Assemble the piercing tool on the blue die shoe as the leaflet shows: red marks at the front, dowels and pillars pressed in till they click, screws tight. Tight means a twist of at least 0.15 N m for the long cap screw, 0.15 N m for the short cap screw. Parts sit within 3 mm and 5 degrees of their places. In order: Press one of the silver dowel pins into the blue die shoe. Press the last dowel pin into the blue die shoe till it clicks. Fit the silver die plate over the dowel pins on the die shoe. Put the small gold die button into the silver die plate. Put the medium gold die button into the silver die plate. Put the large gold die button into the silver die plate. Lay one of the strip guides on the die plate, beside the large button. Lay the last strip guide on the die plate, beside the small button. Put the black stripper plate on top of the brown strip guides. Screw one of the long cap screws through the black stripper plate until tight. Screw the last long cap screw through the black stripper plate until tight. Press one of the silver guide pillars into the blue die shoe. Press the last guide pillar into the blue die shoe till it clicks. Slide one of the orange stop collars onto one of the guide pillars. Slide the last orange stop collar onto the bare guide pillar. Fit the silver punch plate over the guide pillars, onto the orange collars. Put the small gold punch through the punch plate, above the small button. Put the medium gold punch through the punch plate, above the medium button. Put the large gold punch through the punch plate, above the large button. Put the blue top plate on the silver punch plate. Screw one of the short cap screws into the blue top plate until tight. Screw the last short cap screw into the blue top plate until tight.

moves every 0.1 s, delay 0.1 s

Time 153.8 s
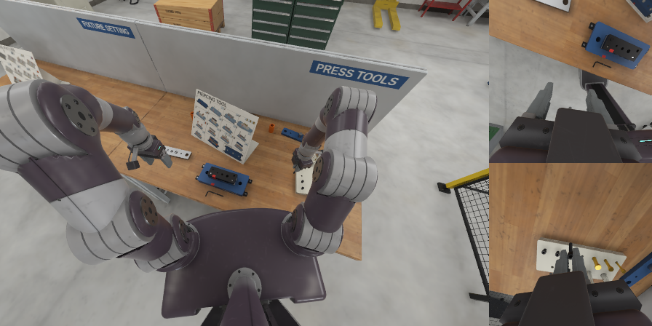C560 R560686348501600500470501595012e554564322 L413639329500600500599500483066e435535282

R447487496500467501500
R447492496500467501500
R446496496500467501500
R445498495499468501500
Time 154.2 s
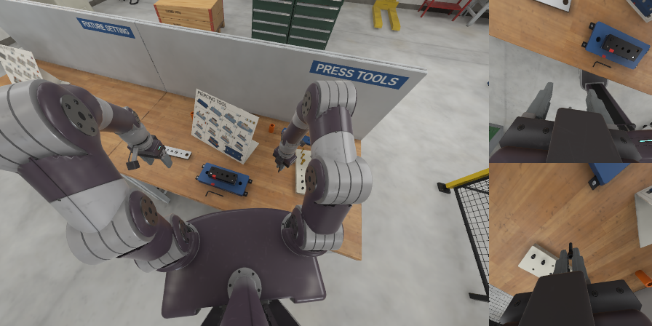C560 R538680347501600500429501570012e538559319 L413639329500600500599500483066e435535282

R444499495499467501500
R444499495500467502500
R444500496500468502500
R444500496500468501500
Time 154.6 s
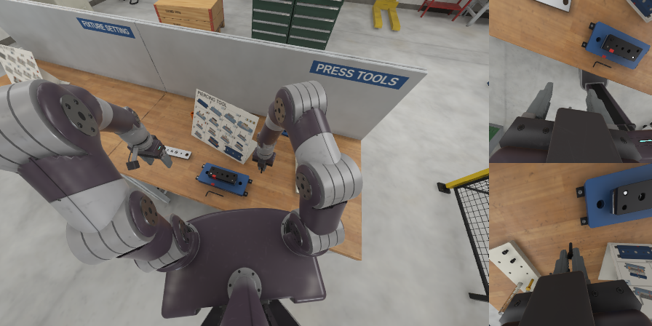C560 R515680345502600500404502529012e523559317 L413639329500600500599500483066e435535282

R445499496500468501500
R447499496500468501500
R455500496500473501500
R466500497500480501500
